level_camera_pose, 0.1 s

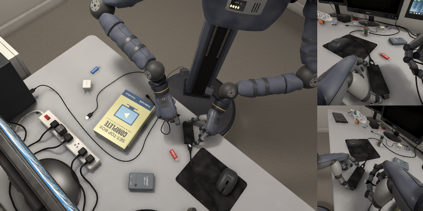R 137 949 463, 38 93 3, 9 0 -100, 0, tips 17 36 107, 21 55 107, 7 45 63, -10 43 56, -22 42 51. L 214 1015 428, -64 77 -7, -11 0 99, 61, tips 15 5 124, 15 -97 125, 7 -45 63, -10 -43 56, -22 -42 51. Base. Camera 1028, 6 88 48, 100 -7 0
R534737366538593503509500400000t500500500i500500500m500500500r500500500l500500500 L554754357436577493489500599061t500500500i500500500m500500500r500500500l500500500 B500500500

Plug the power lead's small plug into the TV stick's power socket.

R540730370543590505514499401000t503513493i500490494 L553754357436577492489501599046t500467500i502532500
